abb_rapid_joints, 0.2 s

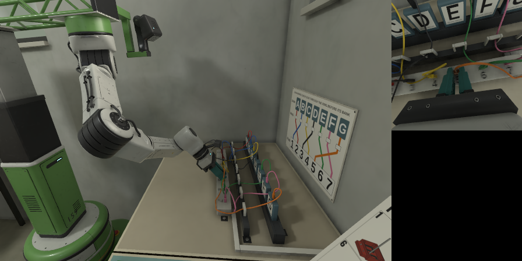R joints 65 70 -139 119 -1 -62 -81, 779 -30 57, 62 -3 -78, -4 -100 0, 14. Torso joints 500. Base. Camera 751 -680 514, -10 93 -36, 99 9 -6
MoveAbsJ [65.4,69.7,-139.4,119.3,-0.5,-61.7,-81.5], vmax, fine, tool0;
g_MoveTo 14.4;
Set_torso [500.3];
Set_base [0.0,0.0,0.0];

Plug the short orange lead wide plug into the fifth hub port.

MoveAbsJ [65.2,69.8,-139.4,119.1,-0.2,-61.6,-81.5], vmax, fine, tool0;
g_MoveTo 7.0;
Set_base [-0.1,0.1,0.0];
